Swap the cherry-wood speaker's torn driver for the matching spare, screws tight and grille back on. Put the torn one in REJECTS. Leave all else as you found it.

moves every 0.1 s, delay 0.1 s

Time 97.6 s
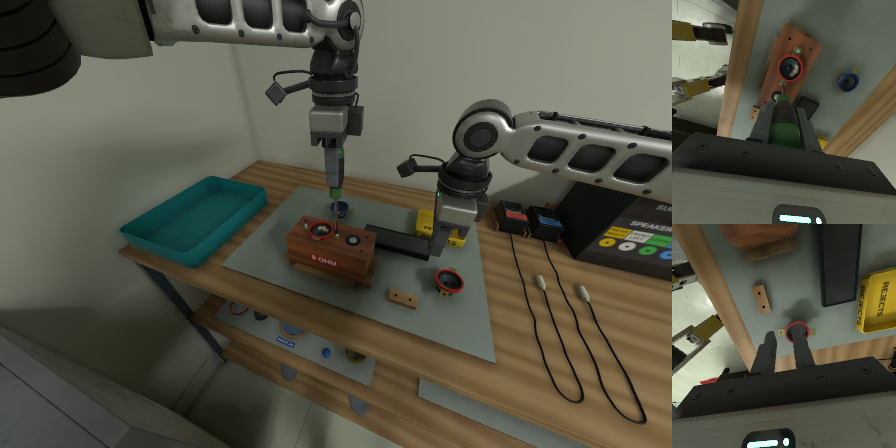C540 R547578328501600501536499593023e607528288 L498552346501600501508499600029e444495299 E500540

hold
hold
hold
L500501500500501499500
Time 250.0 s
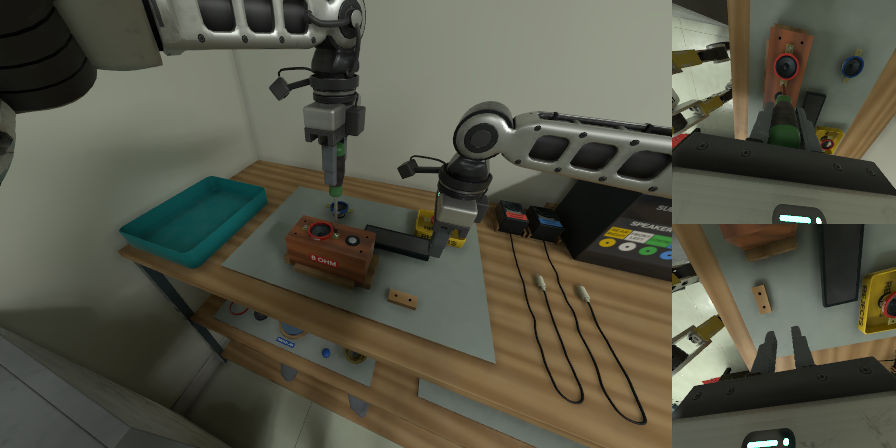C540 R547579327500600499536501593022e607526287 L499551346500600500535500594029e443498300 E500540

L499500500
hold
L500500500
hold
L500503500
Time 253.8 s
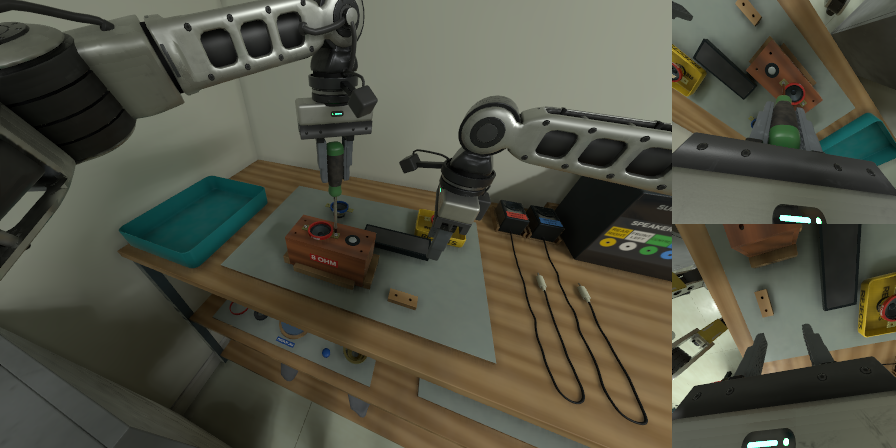C540 R545576328494600501536501593052e608526286 L499551345501600500402501479029e440510305 E500540

R483480504506500516500 L499490499493466489500
R483479504506500516500 L499496498489457487500
R484479503507500516500 L499499497484454487500
R484478503507500516500 L500499497481453488500
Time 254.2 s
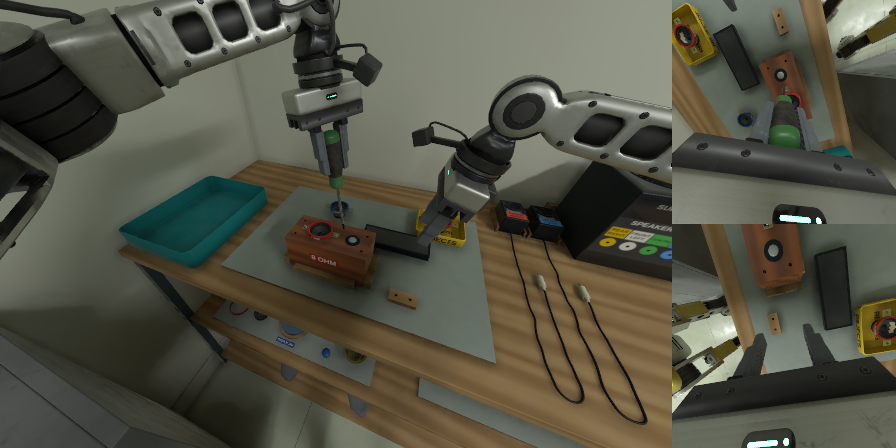C540 R538568329472595510536501593052e612526282 L498546345517598494423509436029e435510305 E500540

R484478504506500516500 L500499497479454490500
R484478504506500517500 L499499497476455491500e479507497
R484478503506501517500 L499499498473457492500
R484478503506500516500 L499498498471458493500
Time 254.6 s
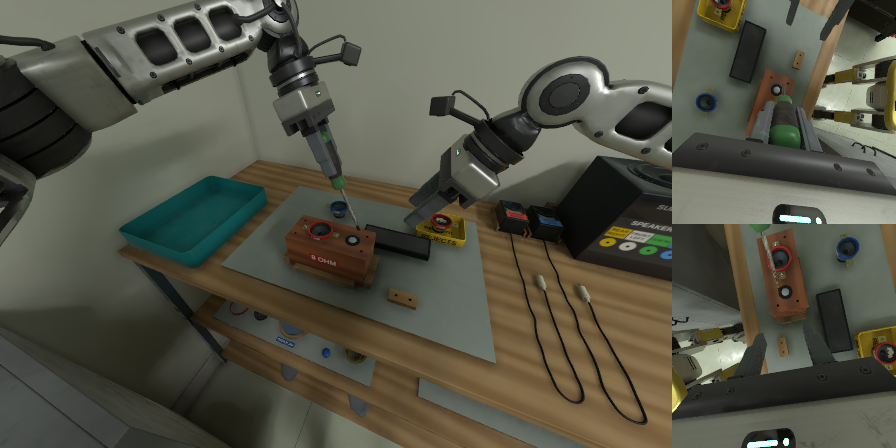C540 R532559331452586518536500593052e615528278 L498546344538591485475495403029e426514304 E500540

R484477503507500516500 L499498498468460494500
R483475504507500516500e504501494 L498498498466462494500
R479470504505500514500 L498497498463464495500
R474467505504500510500 L498497498462467497500
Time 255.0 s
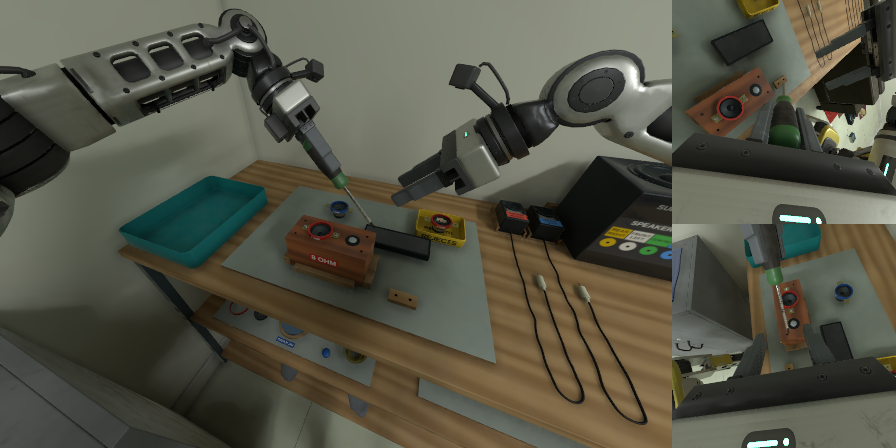C540 R525549332433569526536500593052e617530275 L498545343559577476531452418029e418519302 E500540

R472480507502500506500 L498498499468475498500
R473497509501500503500 L498498499477483499500
R478508508 L499499499487491499500
R484511506
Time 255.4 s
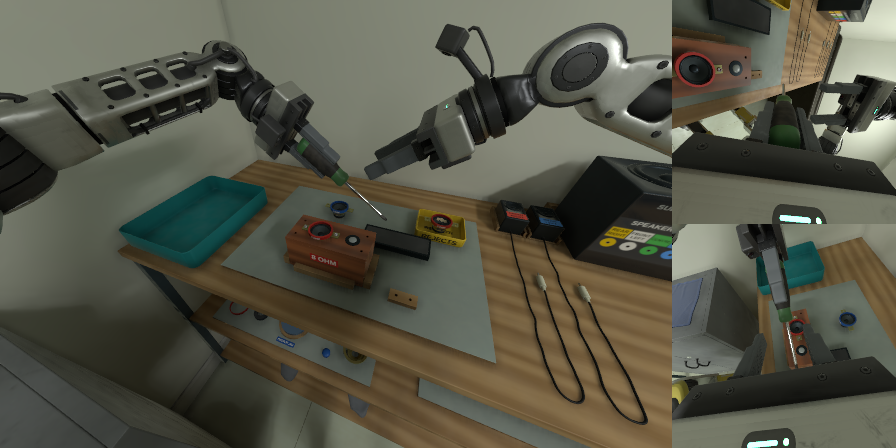C540 R514539335425559529536500593052e612528282 L497544342574560471553421470029e413523301 E500540

R491507504
R497503501
hold
hold
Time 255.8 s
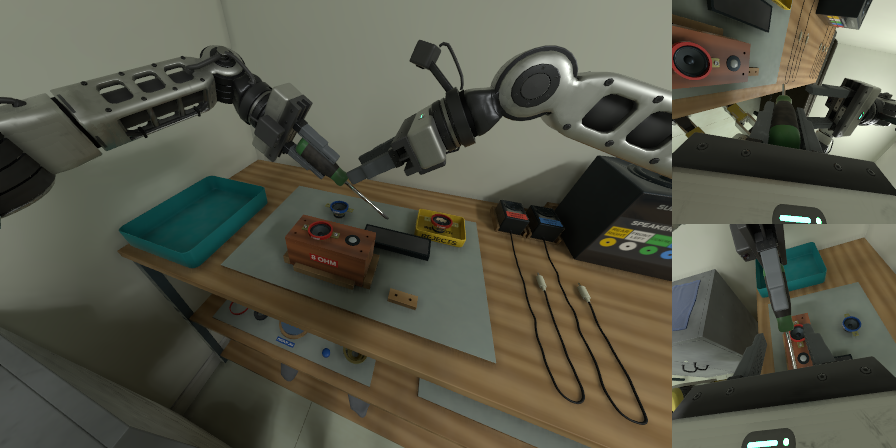C540 R508542337424558529536500593052e609529285 L497544342576558470554418479029e413524301 E500540

hold
R495504503
R489508506
R486511507
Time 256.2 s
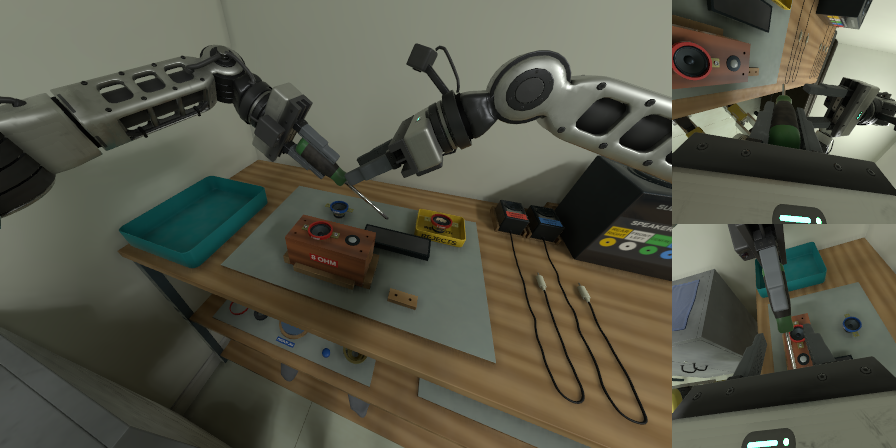C540 R506543338424558529536500593052e609529286 L497544342576558470554418479029e413524301 E500540

R485512506e489500510
R487510505e491498508
R490507504e493500506
R494504502 Le500497500
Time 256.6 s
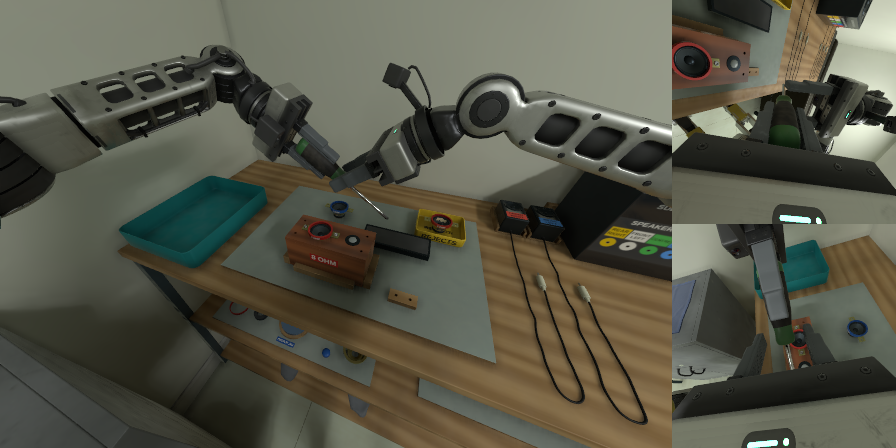C540 R500548340424558529536500593052e605530290 L497544342576558470554418479029e413524301 E500540

hold
hold
hold
R500500501500500500460
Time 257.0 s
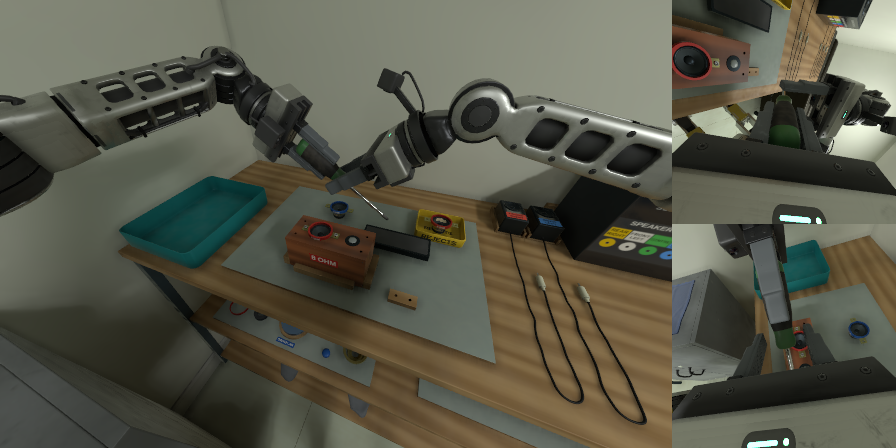C540 R499549340424558529536500593052e604530291 L497544342576558470554418479029e413523301 E500540

R500500500500500500460
R500500500500499500460
R500500499500499500490
R500500499500500500490
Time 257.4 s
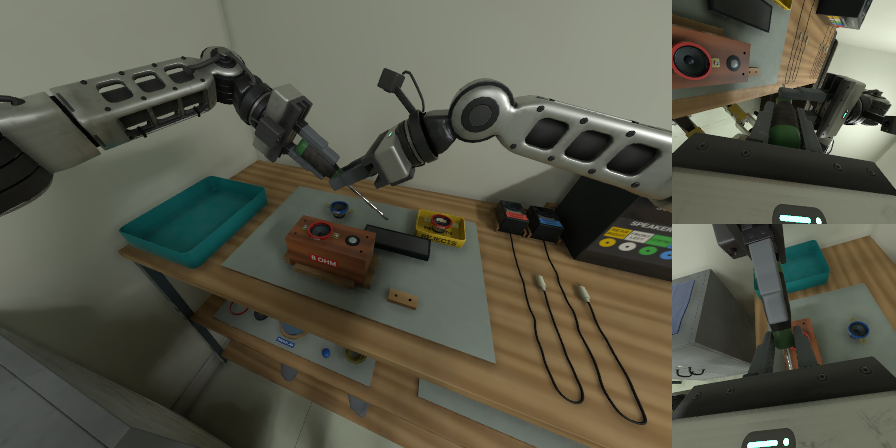C540 R500549341424558529536500593027e603530291 L497544342576558470554418479029e413523301 E500540

R500500499500500500490
hold
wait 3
L500500500500500500529
hold
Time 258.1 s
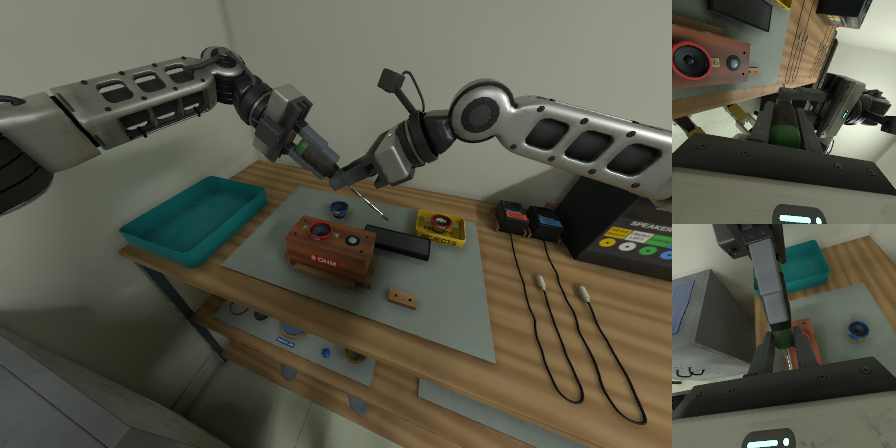C540 R500549341424558529536500593026e604530291 L497544341576558470554418479029e413523301 E500540

hold
L500500500
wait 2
L490492504
L479484508
